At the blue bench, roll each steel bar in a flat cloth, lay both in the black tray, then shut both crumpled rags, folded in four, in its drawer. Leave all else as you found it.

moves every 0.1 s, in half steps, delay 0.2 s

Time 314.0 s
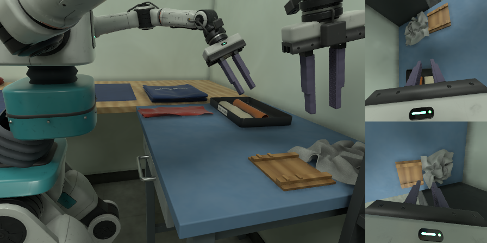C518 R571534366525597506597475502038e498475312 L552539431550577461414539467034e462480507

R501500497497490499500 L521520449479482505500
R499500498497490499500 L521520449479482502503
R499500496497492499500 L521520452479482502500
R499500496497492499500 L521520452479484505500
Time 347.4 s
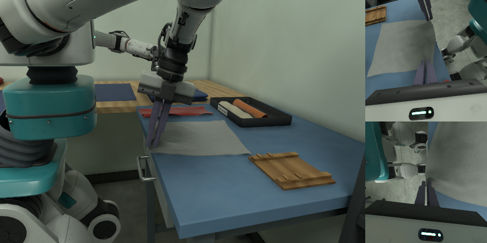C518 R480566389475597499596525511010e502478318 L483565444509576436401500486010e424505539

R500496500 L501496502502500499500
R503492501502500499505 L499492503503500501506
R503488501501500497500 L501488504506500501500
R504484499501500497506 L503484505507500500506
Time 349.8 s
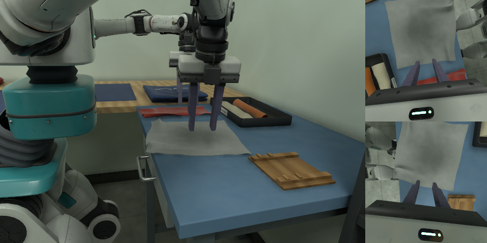C518 R512554389497598521599500512042e492478303 L505554448502598479401500489043e454486519

R499520498500502500500 L501522497500502500500
R498542497 L502542492
R497552495498502501500 L503552491
R498546497 L503546493500502500500
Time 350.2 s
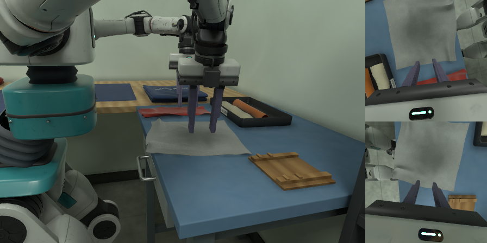C518 R512559388497598521599500511042e493480303 L505559447502598479401500490043e455488518

R499536498 L501536497
R499528498 L499526498
R500520500 L500520500500500500500
R500516500 L500516500
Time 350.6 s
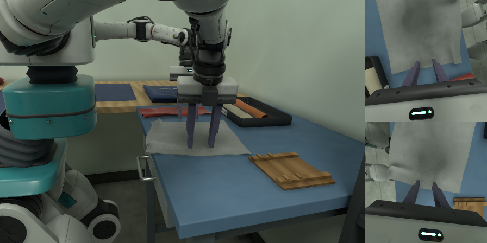C518 R511568388497598520599501511042e494483304 L505568446502598479400500491043e456492517

R500512500 L500512500
R500510500 L500510500
hold
hold
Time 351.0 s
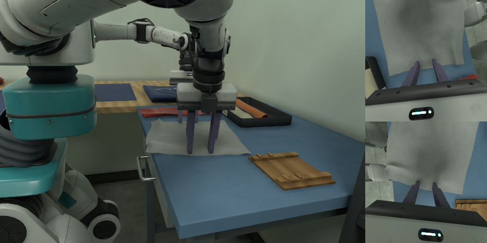C518 R511569388497598520599500511042e495484304 L505569446502598479400500491043e457493517

R500504500501500502497 L500506500500500500496
hold
hold
hold
hold
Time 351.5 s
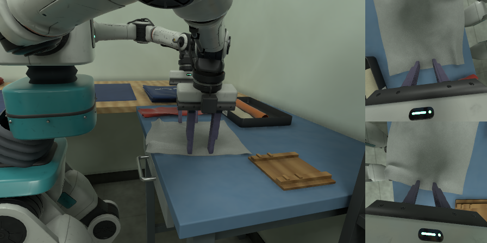C518 R511569388497598521599501511042e494484304 L505569446502598479400500490039e456493517

hold
R500504500500500500495 L500506500499500503495
hold
L498506501500500500500
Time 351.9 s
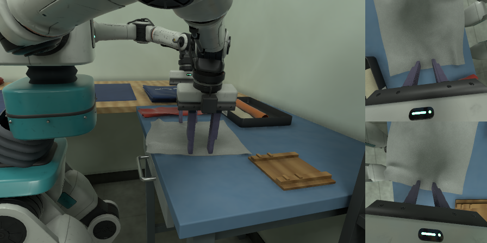C518 R511569388498598521599500511035e494484304 L505569446502598479400499490034e457493517

hold
R500504500498500501496 L500506500500500500496
hold
hold
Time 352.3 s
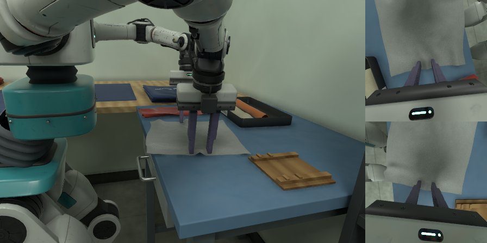C518 R511569388498598520599500511031e495484304 L505569446502598479400500490030e456493517

hold
R500504500501500502495 L498506501501500502495
hold
hold
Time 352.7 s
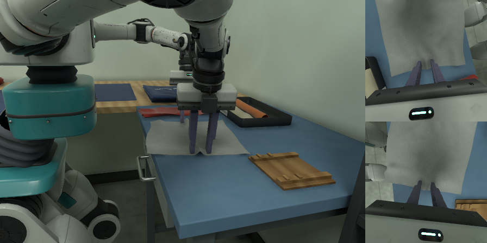C518 R511569388497598520599501511026e495484304 L505569446502598479400500490026e457493517

hold
R499504498500500500496 L498506501498500501496
hold
hold
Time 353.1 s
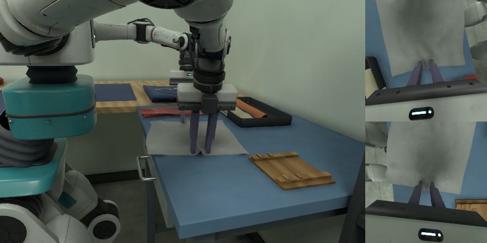C518 R511569388497598521599500511022e495484304 L505569446502598479400500490022e456493517

hold
R500504500500500500495 L498506501501500502495
hold
hold
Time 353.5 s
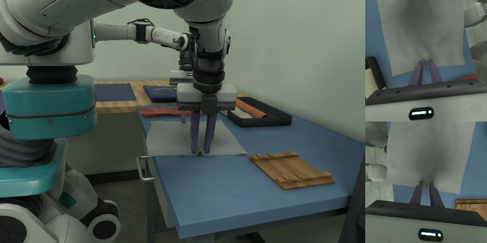C518 R511569388498598521599500511017e494484304 L505569446502598478400500490017e456494517

hold
R500504500498500501495 L500506500500500500496
hold
hold
hold
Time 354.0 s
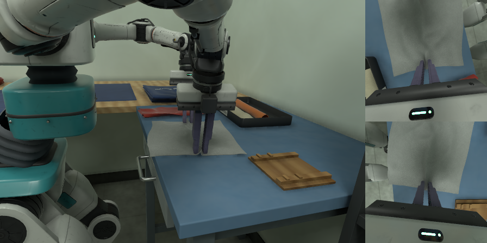C518 R511569388498598520599500511012e495484304 L505569446502598479400500490013e456494517

R500504500501500502497 L498506501501500502496
hold
hold
hold
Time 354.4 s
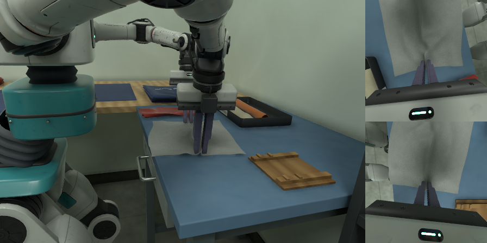C518 R511569388497598521599501511008e495484304 L505569446502598479400500490008e457493517

R499504498500500500497 L498506501500500500497
hold
R500504500500502500504 L501506502500500500504
hold
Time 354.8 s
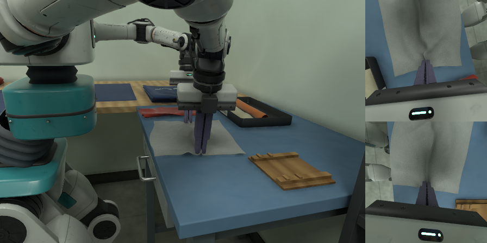C518 R511569388497598521599500511003e494484304 L505569446502598479400500490003e456493517

R500504500500500500495 L499506503501500502495
hold
hold
hold
